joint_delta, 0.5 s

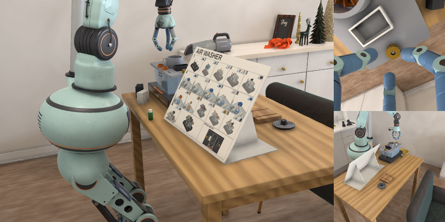R joints -39 8 114 -7 51 -75, 313 254 215, 0 0 -100, -47 88 0, 36, tips 0 -26 146, 23 13 146, -22 13 146. Torso joints 259. Base. Camera -182 -1335 496, 28 90 -34, 95 -31 -4

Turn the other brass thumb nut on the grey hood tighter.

R488533504493463181501t500500500i500500500m500500500
